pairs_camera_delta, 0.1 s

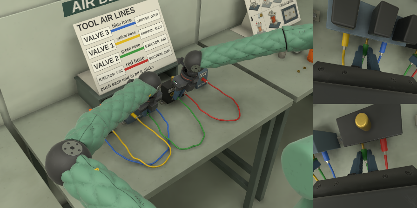R 90 -35 1596, -30 64 71, 77 -27 57, 13. L -41 32 1514, -7 52 85, 77 -51 37, 12. Base. Camera 1038, -1 -77 -63

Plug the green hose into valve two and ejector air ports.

R: position x=-2 y=-2 z=+2 rotation rx=+0.1 ry=+0.0 rz=+0.1 grip=-12 | L: position x=-2 y=-1 z=+2 rotation rx=+0.1 ry=+0.1 rz=+0.0 grip=-12 | base forward=+0 left=+0 turn_left=+0.0
